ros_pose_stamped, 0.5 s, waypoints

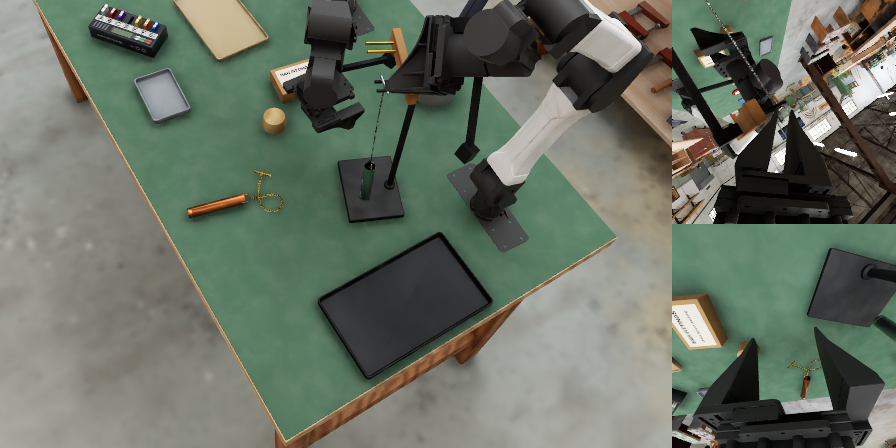R 260 33 108, 3 3 -100, -7 100 2, 75. L 292 210 387, 51 -70 -50, 74 7 67, 15. Camera 727 698 1155, -29 -38 -88, -87 48 8
right_pose: {position: {x: 0.2596, y: 0.0334, z: 0.1076}, orientation: {x: -0.033, y: 0.999, z: 0.013, w: 0.013}}
right_gripper: {position: 0.0750}
left_pose: {position: {x: 0.2921, y: 0.2095, z: 0.3873}, orientation: {x: 0.682, y: 0.533, z: -0.016, w: 0.501}}
left_gripper: {position: 0.0152}

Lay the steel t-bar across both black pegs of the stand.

right_pose: {position: {x: 0.2595, y: 0.0335, z: 0.1076}, orientation: {x: -0.033, y: 0.999, z: 0.013, w: 0.013}}
left_pose: {position: {x: 0.3142, y: 0.2457, z: 0.3940}, orientation: {x: 0.634, y: 0.595, z: 0.045, w: 0.492}}
left_gripper: {position: 0.0671}
